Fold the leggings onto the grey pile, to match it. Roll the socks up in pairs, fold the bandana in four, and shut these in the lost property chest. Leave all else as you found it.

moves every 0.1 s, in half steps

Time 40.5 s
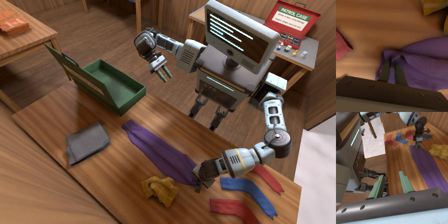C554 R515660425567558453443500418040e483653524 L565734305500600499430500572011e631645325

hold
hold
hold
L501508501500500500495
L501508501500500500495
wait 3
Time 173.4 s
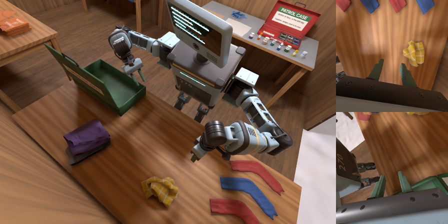C554 R475672426547582467424519438035e436650516 L550676318494600495423492437045e628643327

L565502506501520499500
L580504509501526499500
L581506510500528497497
L578508510501526496500
L575512510501526496500
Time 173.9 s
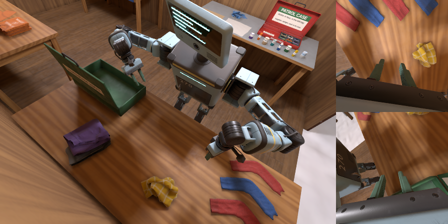C554 R475672426547582467424519438035e436650516 L570678321495600497411494455042e646646331

L572514507503526497500
L571514509503526497500
L568514509501526496500
L565516509501526496500
L563518509501526496500
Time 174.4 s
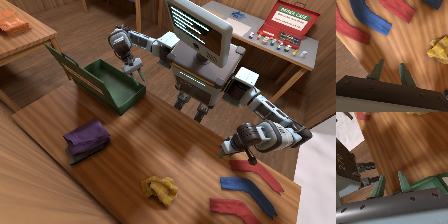C554 R475672426547582467424520438035e436650516 L589682323498600499402498478042e662649340

L561518508501526499497
L558518508501526499500
L555520508500526497500
L551520507500520497500
L548522507501514499500
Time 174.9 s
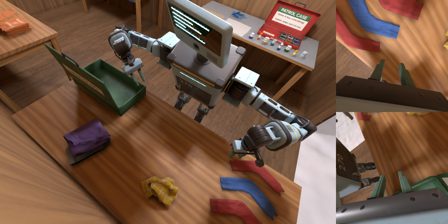C554 R475672426547582467424519438035e436650516 L604687325500600499400500501039e675650350

L548528507501510499500
L547530508500510500500
L546534507500510500500
L544536508500510500500
L543540507500512500500
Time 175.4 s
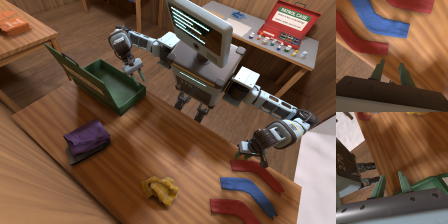C554 R475672426547582467424519438035e436650516 L616695328500600500401500511039e685651362

L540542507500512500500
L537544507500510500500e524508536
L536546506500510500500e521508536
L533548506500512500500
L530546506500510500500
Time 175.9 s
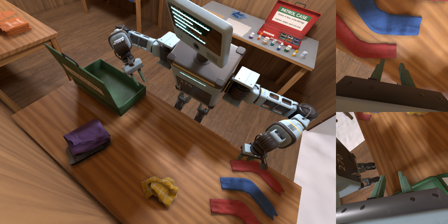C554 R475672426547582467424520438035e436650516 L626708329500600500402500522039e690651372

L519526504500506500500
L507510501
hold
hold
L498534496500496500500
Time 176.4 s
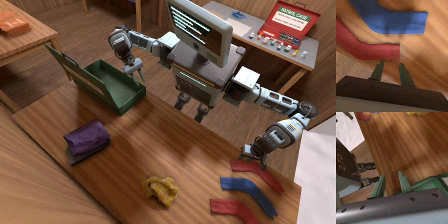C554 R475672426547582467424519438035e436650516 L629711330500600500403500524039e691651374

L498570493500494500500
L501576493500492500500
L500560494499492501500
L500544497
L500534500
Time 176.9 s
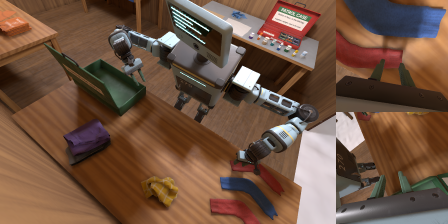C554 R475672426547582467424519438035e436650516 L628727328500600500402500519039e690651370

L500526500
L500520500
L500514500
L500510500
hold
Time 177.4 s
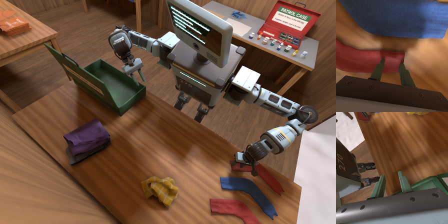C554 R475672426547582467424519438035e436650516 L628733328499600500402499518039e689651369

hold
hold
L500502500
L500504500
L500504500
L500504500
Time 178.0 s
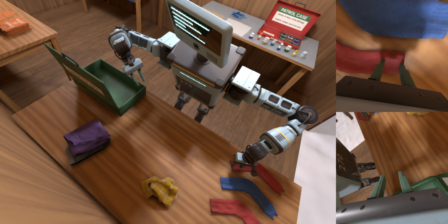C554 R475672426547582467424519438035e436650516 L628733328499600500402499519039e689651368

L500506500
L500506500
L500506500
hold
L500504500
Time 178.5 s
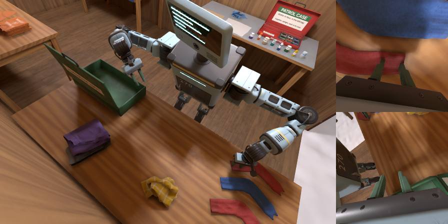C554 R475672426547582467424519438035e436650516 L628735328499600500402500519039e688651368

L500506500
hold
hold
L500504500501500499493
hold
L501506501500500500497
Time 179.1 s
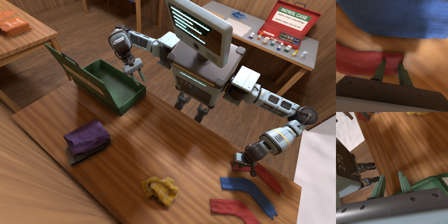C554 R475672426547582467424519438035e436650516 L628735328500600500402500519032e688652368

L501506501500500500490
L503504500500500500494
hold
L501506501501498499493
hold
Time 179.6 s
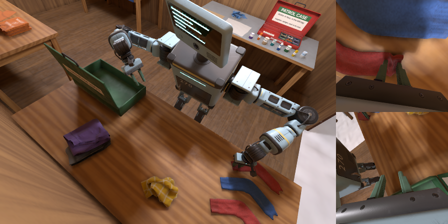C554 R475672426547582467424519438035e436650516 L628735328500600500402500518023e688651368

L500504500500500500500
hold
L503506500500500500493
hold
L503506500501500499497
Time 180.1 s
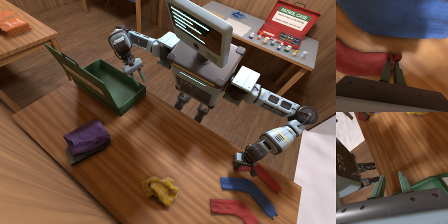C554 R475672426547582467424519438035e436650516 L628735328499600500402499519010e688651368

hold
hold
hold
L501504501
hold
L503506500
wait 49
L513474498500500503500
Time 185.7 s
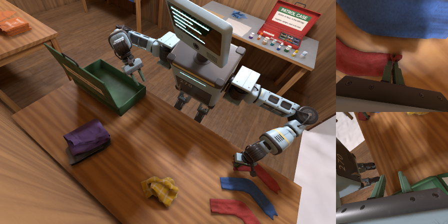C554 R475672426547582467424520438035e436650516 L628734328499600500402499519005e688651368

L524442495502500504500
L525424493502500507495
L523424496502500507500
L520428494502500507500e517498538
L517430494503500508500e509502525
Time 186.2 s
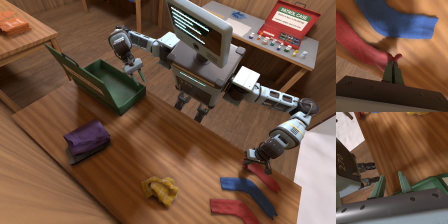C554 R475672426547582467424520438035e436650516 L635715327493600501402493519004e693649378

L514430494505500510500e508502521
L510430493503500511500e505500515
L508432494503500511500e503506511
L510428493503500511500
L508432494503500511500
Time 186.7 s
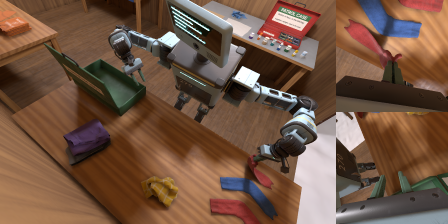C554 R475672426547582467424519438035e436650516 L638696325483598504403482518004e695649383

L505434494503500511500
L504436496503500511500
L503438497505500513500
L501442496505500513500
L499444499503500511500e495506487
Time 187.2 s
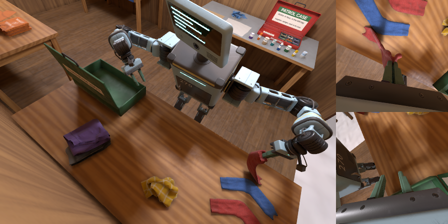C554 R475672426547582467424519438035e436650516 L639679324472596507406471518004e695649382

L490446502502500510500e494510483
L482448505503500508500e495504485
L469448510503500508500e492498479
L458450516503500508500e489500473
L448454520502500507500
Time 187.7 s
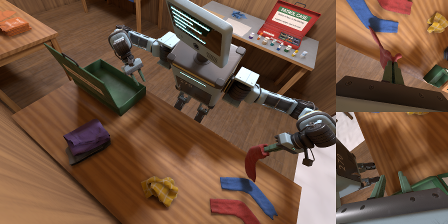C554 R475672426547582467424519438035e436650516 L631665327465593509408464517004e693650377

L444460522503500508500
L441470522503500508500
L443480523503500508500
L447490524
L446498526500500503500
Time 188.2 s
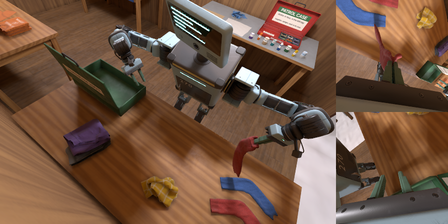C554 R475672426547582467424519438035e436650516 L616659333460591510410459516004e689649370

L444502527
L442504530
L440506532
L439508533
L439508533
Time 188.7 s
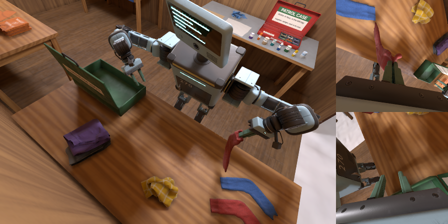C554 R475672426547582467424519438035e436650516 L600661342460591510410459516004e685648363

L440510535
L443510532
L446512529
L450514524
L457514520
